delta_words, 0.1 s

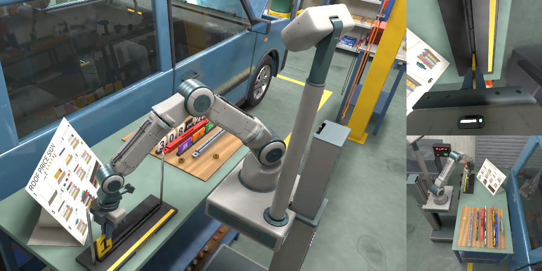R -230 954 782, -8 99 -11, 83 0 -55, 5. Base. Camera 1905, 5 56 82, 100 -9 0

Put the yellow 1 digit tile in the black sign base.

R down 5 tipaway 0 open 1 B500500500
